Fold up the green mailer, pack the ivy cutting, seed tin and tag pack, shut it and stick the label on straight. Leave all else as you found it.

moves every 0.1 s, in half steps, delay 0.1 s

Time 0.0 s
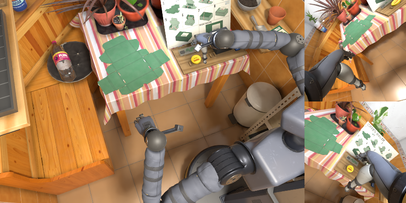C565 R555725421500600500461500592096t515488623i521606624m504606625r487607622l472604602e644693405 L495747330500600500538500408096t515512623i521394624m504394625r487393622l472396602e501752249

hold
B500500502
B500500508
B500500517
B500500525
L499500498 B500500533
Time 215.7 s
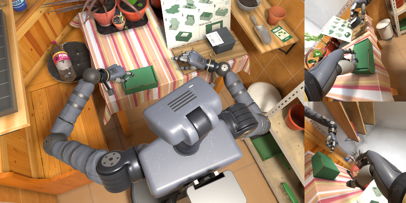C565 R534746420424557531444418511049t515503624i515590625m506543574r490540566l479539560e624755339 L459754399506599510423511438000t533422594i529391621m505459564r490463559l478462555e403727312

R571504531491530505500t500512500i500489500e519492465 L469482514482514515500
R570506533491530504500t500511500i500489500 L489492504492506507500
R568506532491528504500t500509500i500488500 L496498500
R568508532491526504500t500509500i500488500
R567512537491524504500t500509500i500494500
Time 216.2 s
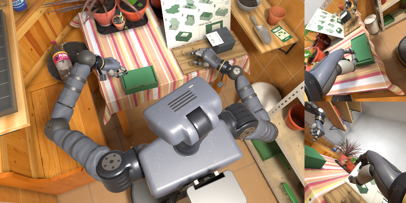C565 R554747429432557546454418533024t515519624i515573626m506543574r490540566l479539560e628753330 L451750402494600496416493446000t533422594i529391621m505459564r490463559l478462555e405719322

R566512539493522503500t500502499i500495499e510492492
R565512537493522503500t501511497i502485496m500500498r500500498l500500498e511490496
R564512540493524503500t500501500i500497500m500501500r500500501l500500499e508492499
R564514540493524503500t501511498i501491497m500500499r500500499l501500499e507494502
R564514540493522503500t500498501i499507501m500500502r500500501l501500501e508492504
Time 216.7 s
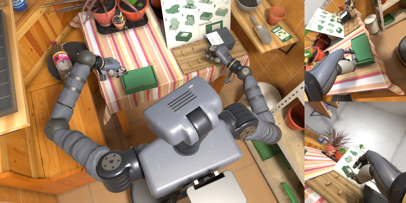C565 R573751440441559555465420548005t515531623i516558624m506543573r490540565l478539559e631751328 L451750402494600496416493446000t533422594i529391621m505459564r490463559l478462555e405719322

R562516539493522503500t500498501i499506501e509490507
R556512535493520503500
R536506523496514501500
R514502510
R503502501500502500500
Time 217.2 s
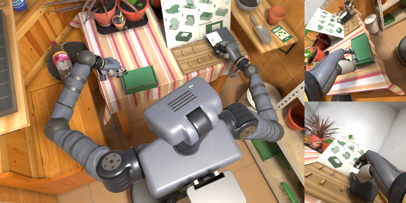C565 R588754450450561562477422558009t515529624i515564625m506543575r490540566l479539560e632749330 L451750402494600496416493446000t533422594i529391621m505459564r490463559l478462555e405719322

R500500500
hold
hold
R495514515
R488526530
R485522533
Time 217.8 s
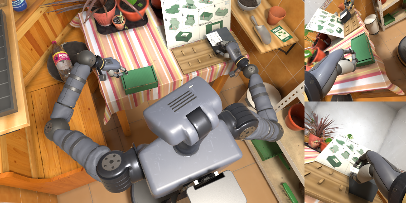C565 R588756451451561562478422559010t515529624i515564625m506543575r490540566l479539560e631750331 L451750402494600496416493446000t533422594i529391621m505459564r490463559l478462555e405719322

R487512533
R488504530
R488500526t500505500i500497500
R493498515
R500498504t500505500i501496500
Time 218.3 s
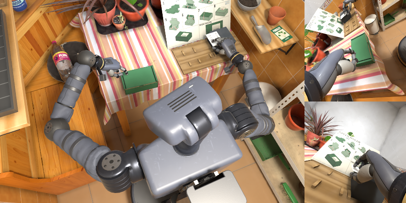C565 R585759460450561562478422559008t515530624i515563625m506543575r490540566l479539560e626753340 L451750402494600496416493446000t533422594i529391621m505459564r490463559l478462555e405719322

R503496497t500504500i501496500
R502496495t499504500i500496500
R500496496t500504500i500496500
R501496497t500504500i500496500
R501498497t500505500i500501500
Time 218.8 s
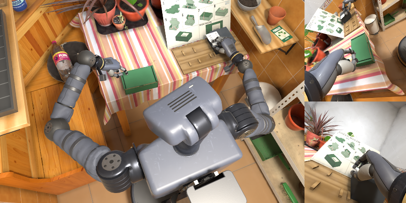C565 R585758460450561562478422559000t515537625i516558625m506543575r490540566l479539560e627753340 L451750402494600496416493446000t533422594i529391621m505459564r490463559l478462555e405719322

Rt500505500
Rt500506498i501494498m500500499
Rt502516493i503481493m500500497r500500498l500500498
Rt503525487i505472487r500500497
Rt504527486i506473486m500500497r500500497l501500497
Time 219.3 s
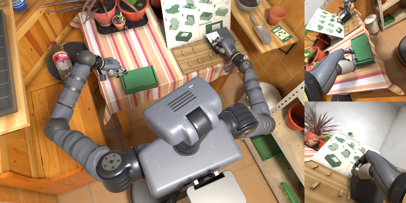C565 R585758460451561562478422559000t515543624i516554625m506543573r490540566l479539559e627752339 L451750402494600496416493446000t533422594i529391621m505459564r490463559l478462555e405719322

Rm500500497r500500497
Rm500500497r500500497l501500498
Rm500500497r500500497l500500498
R501500497m500500497r500500497l500500498
hold
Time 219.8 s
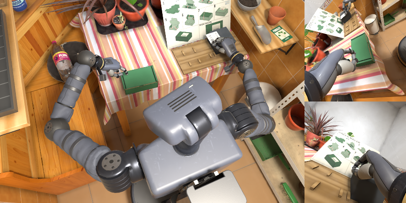C565 R585758460450561562478422559000t515544623i517553624m506544569r490540561l479540555e627752339 L451750402494600496416493446000t533422594i529391621m505459564r490463559l478462555e405719322

Rm500500497r500501497l500501498
hold
Rm500500497l500501498
R499496498
R500492500503500501500m500501498r500501499l500501499
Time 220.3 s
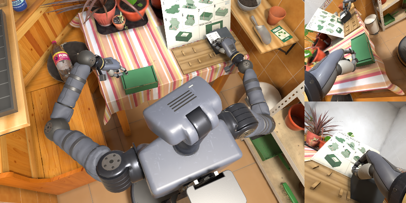C565 R585758460450561562478422559000t514544623i517553624m506544565r490541557l479541552e627753339 L451750402494600496416493446000t533422594i529391621m505459564r490463559l478462555e405719322

R498490501504500500500
R499488503505500502500
R499486503505500502500t505526486r499501499
R499486503507500502500
R500486500507500502500
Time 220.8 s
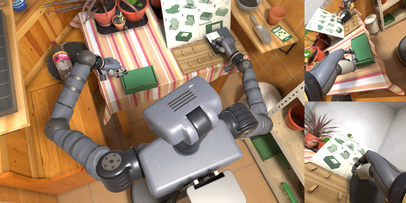C565 R584756461450558564479420556000t515543623i517552624m506545563r490542556l478542551e625754340 L451750402494600496416493446000t533422594i529391621m505459564r490463559l478462555e405719322

R500486500508500504500
R500482500
R500480500505500502500
R500484500505500502500t504524488r500501500
R499494503
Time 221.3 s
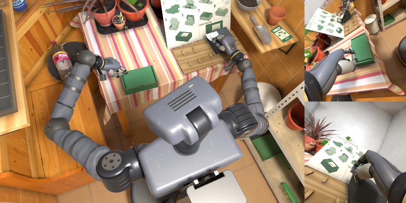C565 R584753462449554567480417552000t516544623i517553625m506545563r490542556l478542551e621756340 L451750402494600496416493446000t533422594i529391621m505459564r490463559l478462555e405719322

R498494505503500501500e501498504
R498490505
R499488503502500499500
R499486503
R498486505
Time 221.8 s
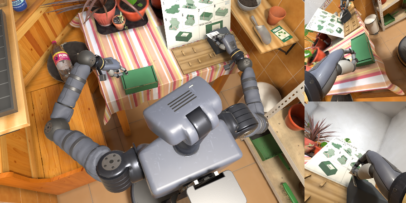C565 R584750463448552568481415550000t516544623i517553625m506545563r490543556l478542551e621756341 L451750402494600496416493446000t533422594i529391621m505459564r490463559l478462555e405719322

R498482505
R499480503501500502500
R500482500505500502500
R499488498507500502500
R500494500
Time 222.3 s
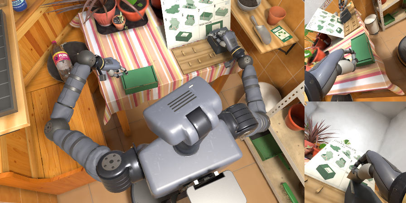C565 R583746464448550569482414548000t516544623i517553625m506545563r490543556l478542551e622755343 L451750402494600496416493446000t533422594i529391621m505459564r490463559l478462555e405719322

hold
hold
hold
R494478489501494502500
R485460476501488502500
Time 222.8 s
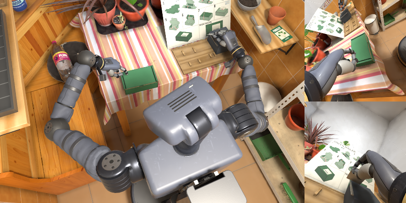C565 R583745464448549570482413547000t516544623i517553625m506545563r490543556l478542551e621756343 L451750402494600496416493446000t533422594i529391621m505459564r490463559l478462555e405719322

R467464463500476500500
R444478453501464502500e510490505
R426488446501458502500
R417494444501454502500
R412496443501452504500
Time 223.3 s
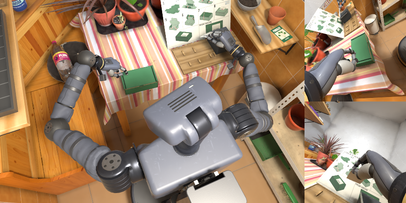C565 R571738453431548554472413540000t516544623i517553625m506545563r490543556l478542551e625753343 L451750402494600496416493446000t533422594i529391621m505459564r490463559l478462555e405719322

R411498444500452504500e483502528
R411500444499452503500t504524488i506473485e483498534
R411502446501452502500e474502538
R413506451501454502500e466506541
R417508454501458502500e463506539 L500500500
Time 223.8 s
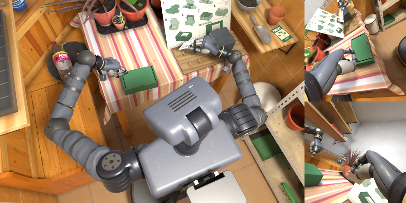C565 R545737436413545518459412524000t516544623i517553625m506545563r490543556l478542551e619754351 L451750402494600496416493446000t533422594i529391621m505459564r490463559l478462555e405719322

R420510457501464502500e460506534
R424510462501468502500e456506531
R425512464501468502500e452506533
R424512462501468502500e449506534
R423514465501468502500e444504534
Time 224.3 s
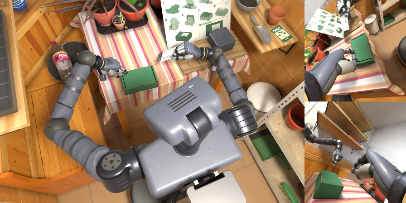C565 R523740423411544487455411508000t516544623i517553625m506545563r490543556l478542551e607756361 L451750402494600496416493446000t533422594i529391621m505459564r490463559l478462555e405719322

R423516465501468502500e440502533
R423518465500468500500
R423518465500468500500
R423516467501470502500
R430514468501474502500
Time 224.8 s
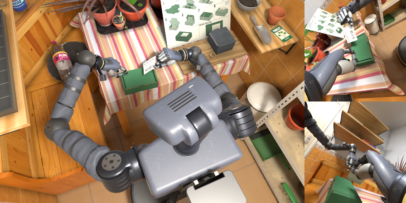C565 R502745412419543460456410494000t516544623i517553625m506545563r490543556l478542551e590756370 L451750402494600496416493446000t533422594i529391621m505459564r490463559l478462555e405719322

R456508480500482500500
R482504492
hold
hold
hold
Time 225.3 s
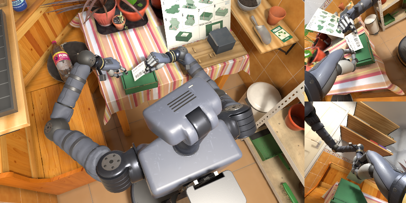C565 R491747407425542450458410488000t516544623i517553625m506545563r490543556l478542551e579755373 L451750402494600496416493446000t533422594i529391621m505459564r490463559l478462555e405719322

hold
hold
Rt504523488i506473484
hold
R501500502
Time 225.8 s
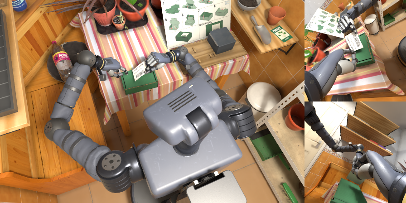C565 R492747407424542450458410488000t516544623i517553624m506545563r490543556l478542551e580755373 L451750402494600496416493446000t533422594i529391621m505459564r490463559l478462555e405719322

hold
R500498500
hold
hold
R502512499501498502500 L511506502
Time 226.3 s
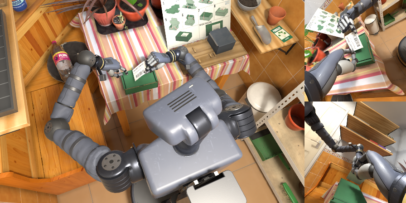C565 R492747408424542450458410488000t516544623i517552624m506545563r490543556l478542551e580755373 L451750402494600496416493446000t533422594i529391621m505459564r490463559l478462555e405719322

R502524499504498505500 L522514507
R502528499504500505500 L526518507
R504528499503500503500 L524516508
R504528499 L524516508
R504526500 L524518506
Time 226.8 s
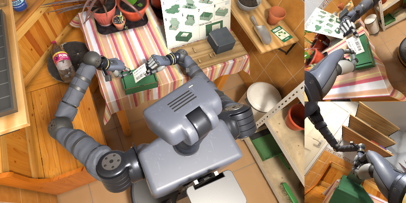C565 R492753407423541450461409485000t516544623i517552624m506545563r490543556l478542551e578756372 L457754404494600496416493446000t533422594i529391621m505459564r490463559l478462555e407721324

R507522502 L521528505
R507516502 L518538504
R504510500 L511532502
L503520501
L500518500
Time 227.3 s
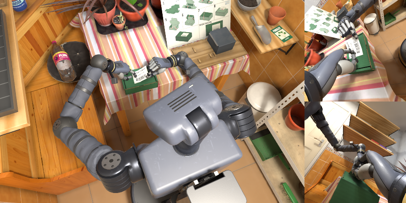C565 R494758408423541450461409485000t516543623i517552624m506545563r490543556l478542551e578756372 L462762405494600496416493446000t533422594i529391621m505459564r490463559l478462555e410725325

L500516500
L500502500
L503488501
L512484504i499503501
R497498499e502496506 L521488505
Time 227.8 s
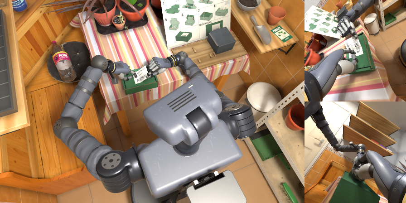C565 R493758408424541450461409485000t516543623i517552624m506545563r490543556l478542551e578756372 L462762405495600496416493446000t533422594i529390621m505459564r490463559l478462555e411725325

R495496498 L516504503i500500501
R493496498 L507518502i500499500
R493496498 L502526499
R495494498t503518492i504479489 L502526499i500499499
Rt501506498i501493497 L500524500
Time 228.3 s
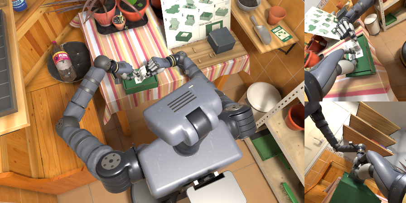C565 R492757407424541450461409485000t516543623i517552624m506545563r490543556l478542551e578756372 L465763406496600497416495446000t533422594i529389621m505459564r490463559l478462555e412726327

Rt500499500i500501500 Li499503501
Rt500498500i500502500 L500520500
Rt500497500i499503500 Li499504502
R501502504t500496500i499504500 L500518500i498504502
R501502504t500492501i499505501m500499505r500498503l500499501 Li498505502
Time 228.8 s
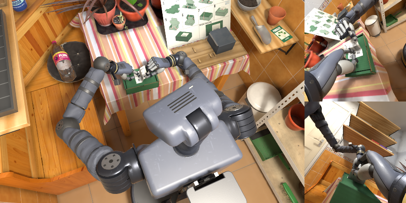C565 R492756407424541450461409485000t515540623i516555624m506545563r490543556l478542551e578756372 L465764406497600498416497446000t533422594i530388620m505459564r490463559l478462555e412727326

Rt500491501i499505501m500499504r500499503l501498505
Rt500491501m500499507r500498507l500499504 Li498505502
Rt501493501i500502500m500500504r500500504l500499503 Li498506502
Rm500501504r500500504l500500502
R506500504m500500502r500500502
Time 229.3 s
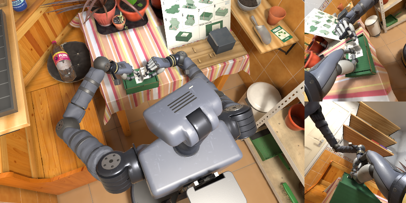C565 R492756407423541450461409485009t515529624i516561625m506544570r490541562l478540556e578756372 L466764406498600498416497446000t533422594i529389620m505459564r490463559l478462555e412727326

R513500506t501500500m500500502r500500502l501500502 Li498506503
R517500506t500501500m500500502r500500502
R517500506t500502500m500500502l500500502 Li498507503
R522500509m500500502r500499501l500500501 L497520499
R530498512t502504500 Li498506502
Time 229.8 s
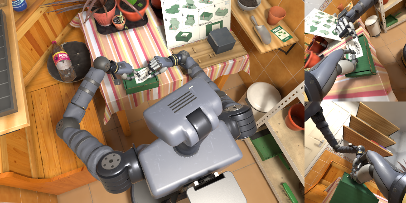C565 R496756408424541450461409485010t513527625i516562625m506544573r490541566l478540559e580756372 L466764406498600498416497446000t533422594i529389621m505459564r490463559l478462555e412727326

R537494514l501499501 Li497508503
R541488512t504506499
R531488510 Li496511505
Rt504506499 Li496512505
Rt504505499 Li496514505
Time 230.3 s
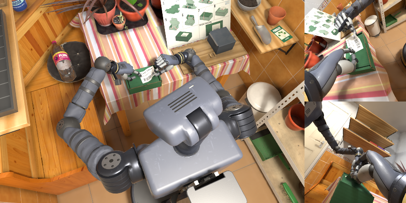C565 R504754410423541450461409485007t514530625i516562625m506544574r490540566l479539560e584755372 L466764406497600498416497446000t533422594i530383619m505459564r490463559l478462555e413727326

Li496515506
Li496516506
Li496517506
Li496518506
Rt501502499 L489520498i496519506
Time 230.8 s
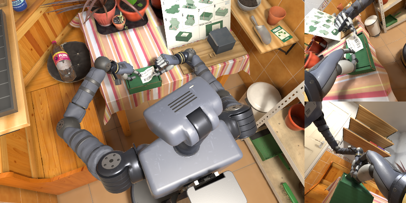C565 R504754410423541450461409485005t516532624i516562625m506544574r490540566l479539560e584755372 L466764406497600498416497446000t533422594i529384619m505459564r490463559l478462555e413727326

R501500502 L486526497i496520506
R503502503 L483528496i496521506
R503506503500500500500t499499500 L482530496i496522506
R504508505t498498501 L482528496
R508508505t498498501 L482528496i496527507
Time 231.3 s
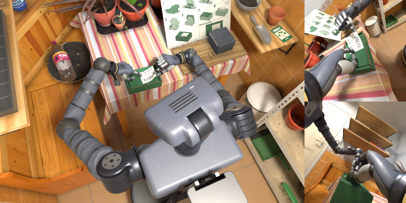C565 R505755410423541451461409485004t516534624i516562625m506544574r490540566l479539560e585755372 L466765406499600499416498446000t533422594i530383618m505459564r490463559l478462555e412728325

R514508508 L482526498i495529508
R514508508 Li496529507
R516504509 Li496530508
R515500507 L485528495
R508500505 Li496531508
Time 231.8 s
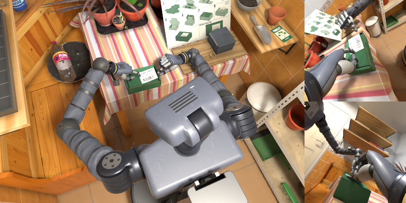C565 R510756412423541451461409485006t515532625i516562625m506544574r490540566l479539560e586755373 L465765406499600500416499446000t533422594i529385619m505459564r490463559l478462555e412728325

R501502504 Li495532508
Li496530507
Li495532507
Li495532506
Li495532506
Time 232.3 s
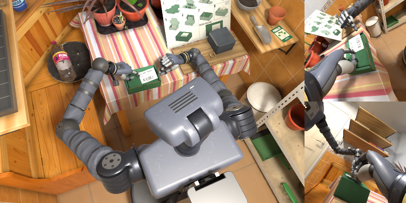C565 R510756412423541451461409485006t515532625i516562625m506544574r490540566l479539560e587754373 L465764406500600500416500446000t533422594i529388620m505459564r490463559l478462555e412728325

hold
Li496530505
hold
R494504507
hold
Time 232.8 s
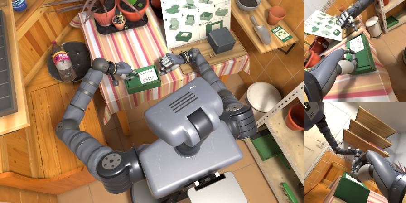C565 R510756412423541451461409485006t515532625i516562625m506544574r490540566l479539560e587754373 L465764406500600500416500446000t533422594i529390621m505459564r490463559l478462555e412728325

hold
R495502504500500496500 L488530496
R487502505507500474500e521482516 L492514496490498514500
R475504507513500450500 L499498498i496529505
R471504507518500440500 L505490496493498511500i496525504
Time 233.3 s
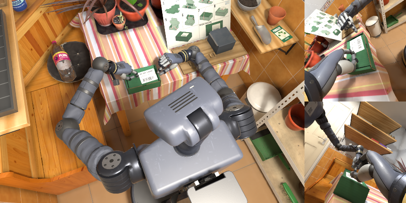C565 R509757413430553452449416481006t515532625i516562625m506544574r490540566l479539560e588753374 L465763406498600499416498445000t533422594i527400624m505459564r490463559l478462555e412727325

R472506506517500442500 L511490494i498514502
R482512503510500464500 L517494494i500502500e502488510
R491520499 L523498493i502491499
R499524498 L518506496i503479496
R504524500t500498500 L506512500i503481496
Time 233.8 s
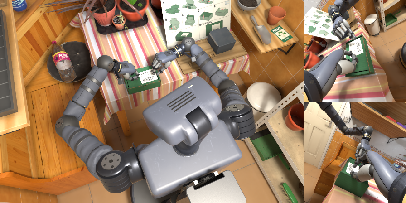C565 R504761414452577458425439474002t515535624i516562625m506544574r490540566l479539560e590746381 L469761404494600497417493445000t533423595i526410626m505459564r490463559l478462555e412725327

R502520499t499494501 L496518500t500499500i502486496
R499516496t499490502 L489518500i501496499
Rt498487503 L487518499i501495499
R497514497t499485504 L485516499i500496499
Rt499484504 L485516501i500496499
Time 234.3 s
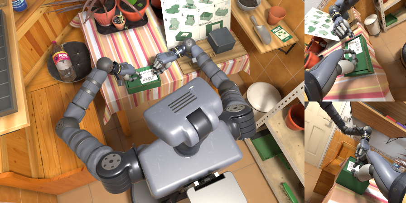C565 R505762414452577458425439474000t516540621i516562625m506544574r490540566l479539560e590746381 L468763404496600498417495445000t533422595i530391621m505459564r490463559l478462555e412726326

Rt499482505 L486514503
Rt498481505 L488512502i497501500
Rt498479505 Li496501501
Rt498478504 Li496503502
Rt498477504 Li495504502
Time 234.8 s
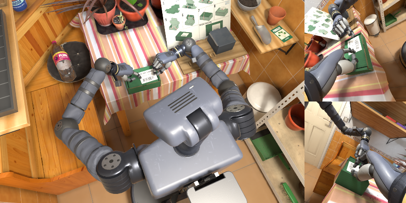C565 R505761414451577458425439474000t516539623i516562625m506544574r490540566l479539560e590746381 L466764404496600497416495446000t533422595i531384619m505459564r490463559l478462555e411727325

Rt498476503 Li495507503
Rt498475503 Li495508503
Rt498474503 L497506503i495509503
Rt498473503 L503496503i495510503
Rt498473503 L512486504497496503500i496509503
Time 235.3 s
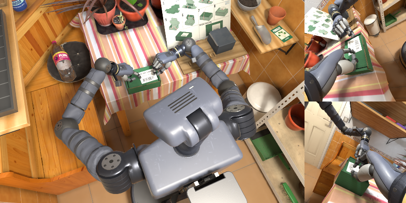C565 R504761414451577458425439474001t516536623i516562625m506544574r490540566l479539560e589746381 L466764404496600497416495445000t533422595i528387620m505459564r490463559l478462555e411726325

Rt498472503 L522488502i498507502
Rt497472503 L527494503i501499500
R504522499t497471503 L517506504i503496499
R506524498t497470503 L506514504
R506526498 L496522501
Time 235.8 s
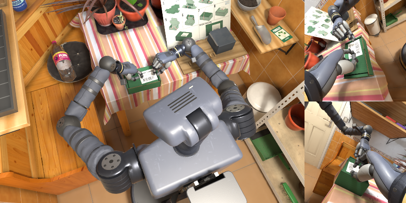C565 R504761414451577458425439474002t516535623i516562625m506544574r490540566l479539560e589746381 L471762404494600496417493444000t533422595i528392622m505459564r490463559l478462555e413726328

R506528498t497468503 L491526499i501499500
Rt497468502 L485528501
Rt497467502 L482530503
R504530500t498466502 L478530504
R504528500t498464502 L476528505i498505502
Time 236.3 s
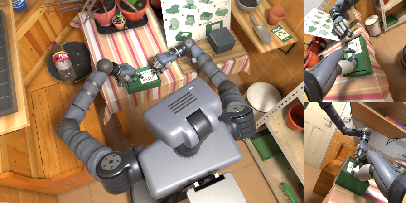C565 R505761414451577459425439474001t515537623i516562625m506544574r490540566l479539560e589746381 L468765404498600498417497444000t533422595i532383618m505459564r490463559l478462555e412728325

L476526505i496507503
Rt498462503 L476522505i495510505
L479520506i494513507
Rt499462502 L482518504i493516508
R503528501t499461501 Li491519509
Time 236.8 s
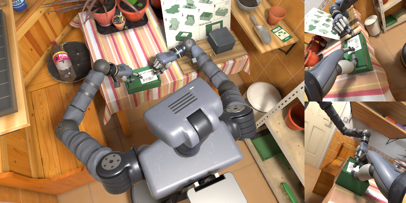C565 R505761414451577459426438474001t514537624i516562625m506544574r490540566l479539560e590746381 L465766404498600498416497445000t533422595i536376614m505459564r490463559l478462555e411728324

Li490521510
Rt500462502 Li489522510
R504528500 Li490523510
Rt500462502 L491518504i489525510
R504526500t500461502 L506506504i489526510
R503524501 L518492504i489527510
